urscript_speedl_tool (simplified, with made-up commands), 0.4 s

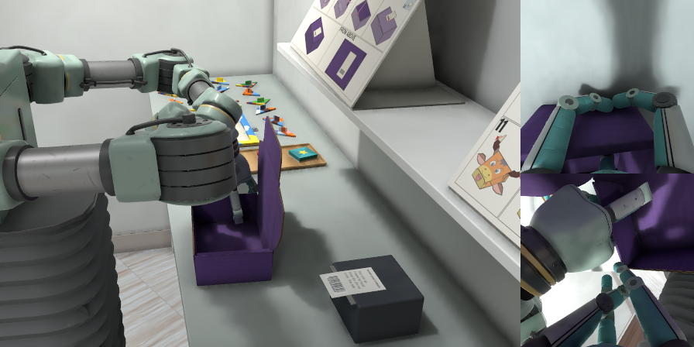R -126 519 1019, 6 73 68, -72 50 -48, 30, tips 0 34 130, 13 12 155, -15 8 155. L -47 617 1041, 14 99 4, 75 -13 65, 10, tips 0 17 131, 1 1 131, -18 -10 132. Base. Camera 1386, 0 44 90, 100 -1 0

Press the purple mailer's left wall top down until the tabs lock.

right: speedl(in_tool([0.019, 0.018, 0.024, 0.01, 0.01, 0.02]), a=5)
right: rq_move(202)
right: set_thumb([0.000, 0.000, 0.000])
right: set_index([0.000, 0.000, 0.000])
right: set_middle([0.000, 0.000, 0.000])
left: speedl(in_tool([0.000, 0.000, 0.000, 0.00, 0.00, 0.00]), a=5)
left: rq_move(255)
left: set_thumb([0.000, -0.039, -0.024])
left: set_index([-0.042, 0.028, -0.046])
left: set_middle([0.043, 0.025, -0.036])
set_base([0.000, 0.000, 0.000])
